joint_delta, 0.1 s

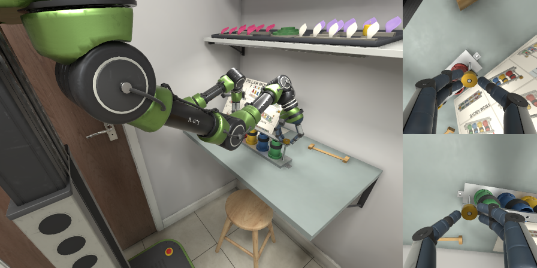R joints -13 46 58 -40 -100 -100, 725 -148 996, 0 1 -100, -24 97 1, 30, tips 0 -25 145, 12 22 146, -12 23 146. L joints -8 38 72 -29 -84 -134, 725 182 995, -1 -2 -100, 75 67 -2, 25, tips 0 23 144, 12 -20 146, -12 -19 145. Torso joints 665. Base. Camera 51 -568 1484, 43 74 -52, 84 -54 -8

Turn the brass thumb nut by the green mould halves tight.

R516418649614676143501t500499500i500501500m500500500 L483580354380326859498t500498499i500501500m500501500 B500500500
